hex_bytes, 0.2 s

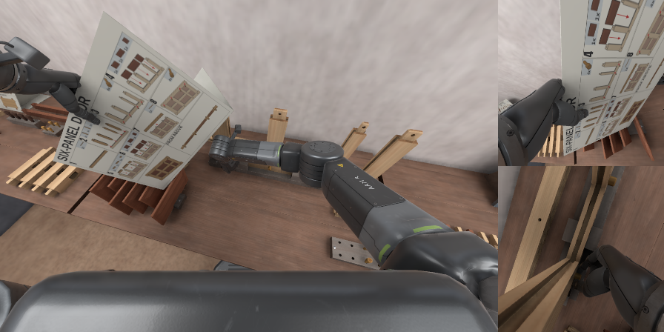R -112 609 467, -52 64 57, 68 71 -17, 6, tips 15 33 124, 16 61 126, 7 45 63, -10 43 56, -22 41 51. L -374 263 327, 1 100 0, 2 0 -100, 0, tips 17 -41 124, 20 -54 125, 3 -51 126, -13 -49 122, -27 -49 109. Base. Head 0 55. Camera 674, 0 82 57, 100 0 0

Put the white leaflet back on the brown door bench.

800800800800800800E387F67CD7F47F38267F48017E68218027EE8177F97F3806800800800800800800FF8800800800800800800800800800800800800800800800800800800800800
